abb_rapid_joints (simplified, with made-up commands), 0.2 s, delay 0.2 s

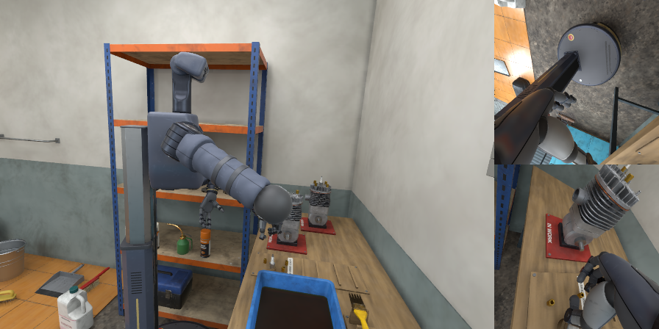R joints 62 43 -104 121 20 -55 65, 406 -67 116, 0 -1 -100, 81 59 0, 12, tips 18 28 106, 17 66 107, 7 43 74, -10 40 66, -21 39 60. L joints -39 14 9 136 54 -102 136, 198 149 119, 26 -88 -40, 57 -20 80, 96, tips 15 12 123, 21 -106 124, 4 -106 125, -13 -107 122, -28 -104 102. Torso joints 827. Base. Camera 116 -969 602, 20 96 -18, 98 -19 5
T_ROB_R: MoveAbsJ [62.5,42.6,-103.8,121.4,20.3,-54.6,65.1], v10, fine, tool0;
T_ROB_R: g_MoveTo 12.3;
T_ROB_R: Set_thumb [17.5,27.7,106.1];
T_ROB_R: Set_index [17.3,66.4,107.4];
T_ROB_R: Set_middle [6.7,43.5,73.7];
T_ROB_R: Set_ring [-9.8,40.1,65.9];
T_ROB_R: Set_little [-21.3,39.0,59.5];
T_ROB_L: MoveAbsJ [-38.5,13.9,9.2,135.8,53.7,-101.9,135.9], v10, fine, tool0;
T_ROB_L: g_MoveTo 96.0;
T_ROB_L: Set_thumb [15.1,12.0,123.1];
T_ROB_L: Set_index [21.1,-105.7,124.2];
T_ROB_L: Set_middle [4.0,-106.2,125.3];
T_ROB_L: Set_ring [-12.5,-106.9,121.6];
T_ROB_L: Set_little [-28.1,-104.4,102.2];
Set_torso [826.7];
Set_base [0.0,0.0,0.0];

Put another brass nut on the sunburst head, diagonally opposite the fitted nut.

T_ROB_R: MoveAbsJ [54.7,41.0,-105.7,112.2,11.3,-46.4,65.8], v200, fine, tool0;
T_ROB_R: Set_thumb [17.5,27.9,106.1];
T_ROB_R: Set_middle [6.7,43.5,73.8];
T_ROB_R: Set_ring [-9.9,40.4,65.6];
T_ROB_R: Set_little [-20.8,39.1,59.0];
